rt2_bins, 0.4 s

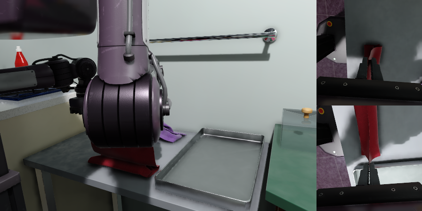R 311 -109 835, 0 0 -100, 100 -3 0, 2. L 306 113 837, 0 0 -100, 100 -3 0, 8. Base. Camera -257 -432 1104, 86 44 -25, 44 -90 -4

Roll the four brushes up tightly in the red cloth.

0 161 128 133 128 127 128 246 162 128 133 128 128 128 240 128 128 128
